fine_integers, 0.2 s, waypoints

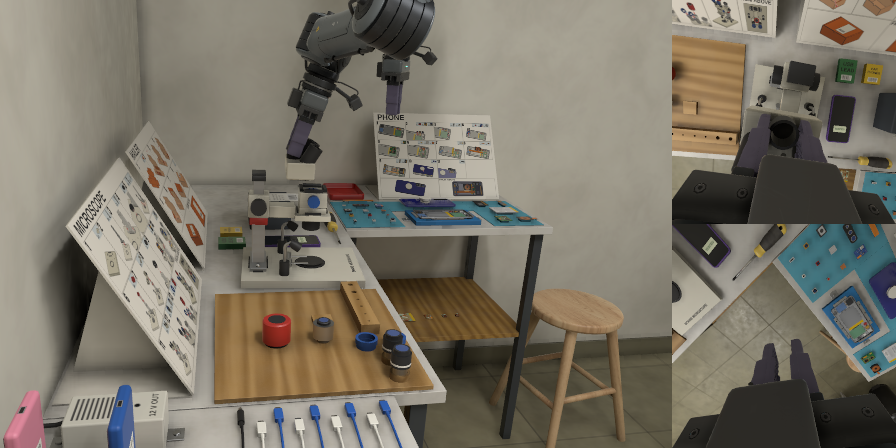R 300 -300 335, 0 -1 -100, 0 -100 1, 17. L 415 59 282, 29 14 -95, 44 -90 0, 32. Base. Camera -65 1187 515, 30 -90 -31, -94 -33 5
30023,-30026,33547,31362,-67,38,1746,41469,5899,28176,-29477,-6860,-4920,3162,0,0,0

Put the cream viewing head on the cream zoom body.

30003,-29963,33530,31376,-65,33,1746,39766,3542,27067,-29432,-6956,-4918,43,9,-8,3
